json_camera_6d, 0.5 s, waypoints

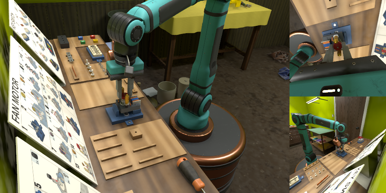R -69 -11 843, -6 82 57, -91 19 -37, 26. Camera 565, 7 -82 -57
{"arm": {"position": [-0.069, -0.011, 0.843], "rotation": [0.410, 0.543, -0.733, -0.910, 0.189, -0.369], "gripper": 0.026}}

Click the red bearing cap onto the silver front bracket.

{"arm": {"position": [-0.069, -0.003, 0.848], "rotation": [0.410, 0.543, -0.733, -0.910, 0.188, -0.369], "gripper": 0.015}}
